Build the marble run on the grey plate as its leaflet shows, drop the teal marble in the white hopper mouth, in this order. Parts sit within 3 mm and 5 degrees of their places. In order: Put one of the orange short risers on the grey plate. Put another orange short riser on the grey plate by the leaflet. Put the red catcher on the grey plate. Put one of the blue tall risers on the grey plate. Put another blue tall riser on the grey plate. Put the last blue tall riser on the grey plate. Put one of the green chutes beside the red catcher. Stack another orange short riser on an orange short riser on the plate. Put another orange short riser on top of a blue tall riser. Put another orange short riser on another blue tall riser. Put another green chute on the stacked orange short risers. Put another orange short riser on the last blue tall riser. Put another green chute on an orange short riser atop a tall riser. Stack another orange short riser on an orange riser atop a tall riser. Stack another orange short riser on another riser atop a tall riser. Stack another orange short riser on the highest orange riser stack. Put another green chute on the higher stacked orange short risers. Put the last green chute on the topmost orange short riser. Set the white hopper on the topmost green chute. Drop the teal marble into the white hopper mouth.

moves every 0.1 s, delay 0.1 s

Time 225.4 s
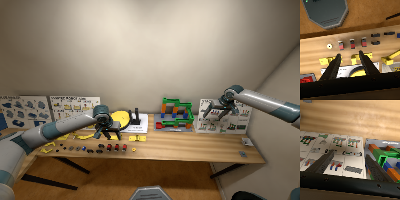C543 R622659366501599511400500509104e656575282 L442667329500600500400500503060e366604290

R581521466503501499500
R581522466503502499500
R581522466504502499500
R581522466
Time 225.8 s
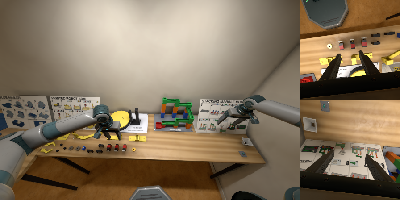C543 R647666356501599514401500510104e662570268 L442667329500600500400500503060e366604291

R582522465504502499500
R581523466
R577529467503502499500
R570536471503501499500
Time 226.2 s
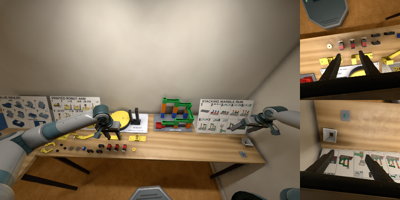C543 R672674346501598518401499512104e665567259 L442667329500600500400500503060e366604291

R553542477503501498500
R535542485
R518531491
hold
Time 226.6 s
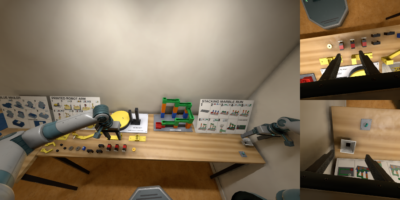C543 R690686339502598520401499513104e664571260 L441667329500600500400500503060e365604291

hold
hold
R499499499
hold
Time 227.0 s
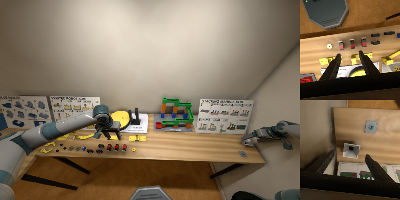C543 R693691338503598521401500513104e664574261 L441667329500600500400500503060e366604290

hold
hold
R498498500
R497498500
hold
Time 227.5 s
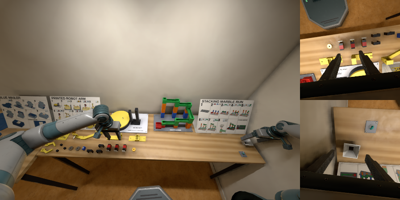C543 R692691338503598521401500514104e663574261 L441667329500600500400500503060e366604291

hold
hold
R498506499500500500470
R498514499e496509510
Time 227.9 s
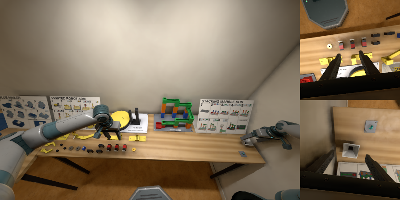C543 R692691338503598521401500513103e663574261 L441667329500600500400500503060e366604291

R498520499
R498520499
R499517499
R499513499
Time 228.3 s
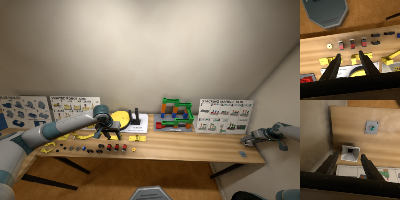C543 R692697338503598520401500514074e662577263 L441667329500600500400500503060e366604290

R499509499
R499505499
R499503499
hold
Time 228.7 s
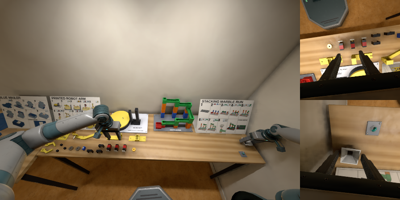C543 R692700338503598521401500513074e661579265 L441667329500600500400500503060e366604291

hold
R499499499500500500460
R499498499500500500460
R499498499500500500460
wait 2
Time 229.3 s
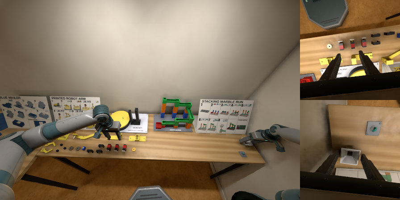C543 R692701338503598520401500514074e661580265 L441667329500600500400500503060e366604291

hold
R499498499500500500490
R499498499500500500490
R499498499500500500490
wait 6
R499499498
hold
hold
hold
hold
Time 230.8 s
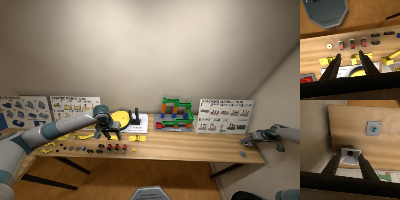C543 R692701338503598520401500514056e661580265 L441667329500600500400500503060e366604291

R487492502
R473486505
R453477510
R438470513500499500500
R427466516
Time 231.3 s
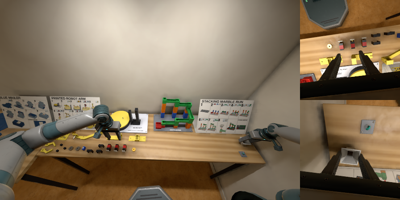C543 R686698339503598520401500514056e662577264 L441667329500600500400500503060e365604290

R422464517500498501500
R420463518
R420463518500498501500
R420463518
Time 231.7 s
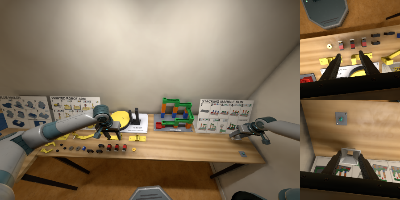C543 R663688345503598520401500512056e664571262 L442667329500600500400500503060e366604291

R420463517
R420463518501499500500
R420463518500498500500e491509527
R420464520e488510534
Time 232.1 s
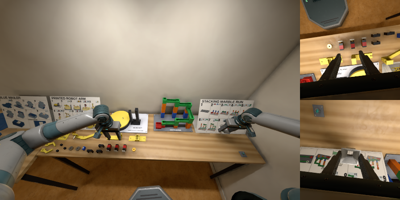C543 R639677350502598520401500511056e663572265 L442667329500600500400500503060e366604291

R421464522
R422463525500499500500
R423463528500498500500
R424463531
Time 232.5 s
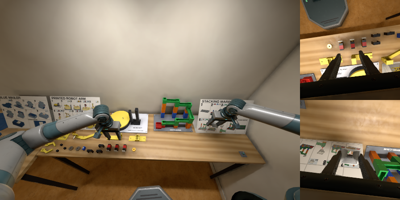C543 R615666357502598520400500509056e659575276 L442667329500600500400500503060e366604291

R425463533
R426463535500498500500e461510562
R428463538e457506563
R429463540e452501564
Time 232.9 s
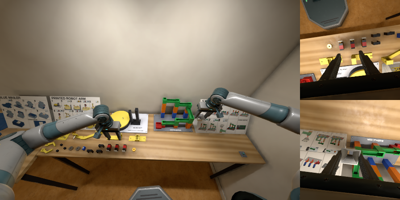C543 R592655367502598520400500508056e650579292 L442667329500600500400500503060e366604290

R430464541501499500500
R429463540501498500500
R429463540
R429463540
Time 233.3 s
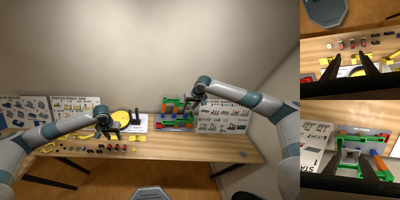C543 R571644380501598520400500506056e635580311 L442667329500600500400500503060e366604290

R430464541501499500500
R430465541501499500500
R432468539501498500500e431483543
R441477533
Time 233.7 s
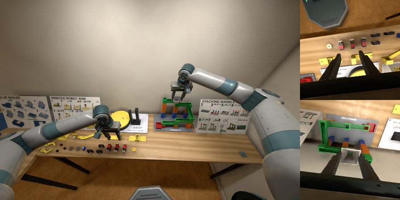C543 R550634393501598520400500505056e616577327 L442667329500600500400500503060e366604290

R453487526
R471495516
R485499508
hold
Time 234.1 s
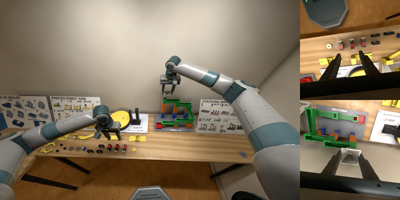C543 R533629402501598520400500503056e600573336 L442667329500600500400500503060e367604290

hold
hold
hold
hold
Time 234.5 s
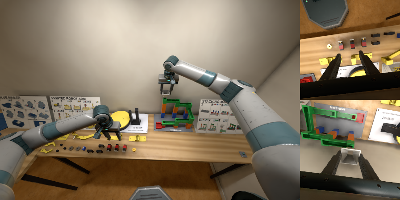C543 R532629403501598521400500503056e598573337 L442667329500600500400500503060e366604290

hold
R502499499
hold
hold
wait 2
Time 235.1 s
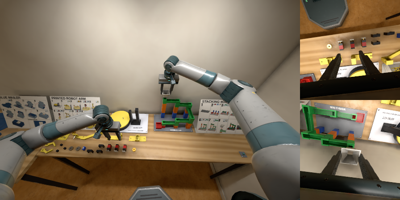C543 R532629403501598521400500503056e598574337 L442667329500600500400500503060e366604290

R501507499
R501514500499500500500
R502520500
R501521500
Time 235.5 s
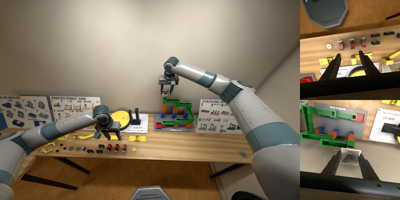C543 R532631403501598521400500503056e598574337 L442667329500600500400500503060e366604290

R501518499
R501515499
R500511499
R500509499
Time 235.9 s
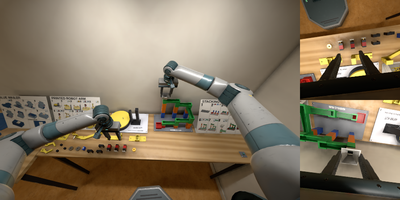C543 R532637404501598520400500503056e598578336 L442667329500600500400500503060e366604290

hold
hold
R501500499
hold
hold
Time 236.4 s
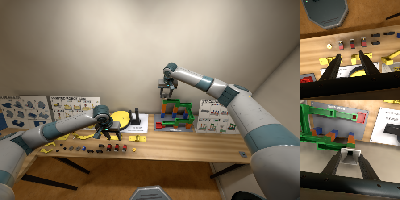C543 R532639404501598520400500503056e598579336 L442667329500600500400500503060e366604290

R501500498500500500514
hold
hold
R500498499
hold
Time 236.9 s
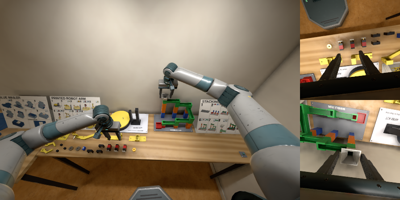C543 R532639403501598520400500503070e598579336 L442667329500600500400500503060e366604290

hold
R500492499
R501481499
R505465497
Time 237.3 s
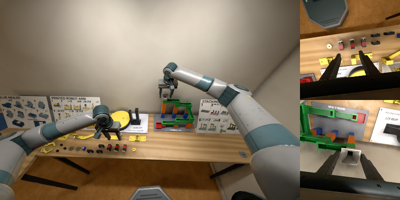C543 R532638404501598520400500503070e598579336 L442667329500600500400500503060e366604290

R512450492e512475500
R527454483499500500500e527476493
R544473472498500500500
R559499463497500500500
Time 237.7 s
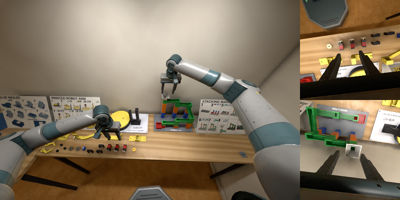C543 R537625401501598520400500503070e601573336 L442667329500600500400500503060e367604290

R566518459497500501500
R569528458497500501500
R569532457496500500500
R568533457496500500500
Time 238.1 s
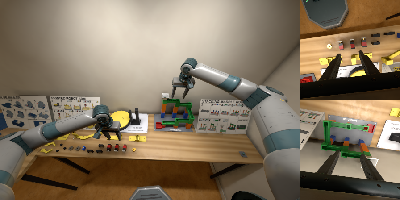C543 R556630390500598518400499503070e619574326 L442667329500600500400500503060e366604290

R568533456e553506451
R568533457497500500500
R568533457497500500500
R568534457496500500492
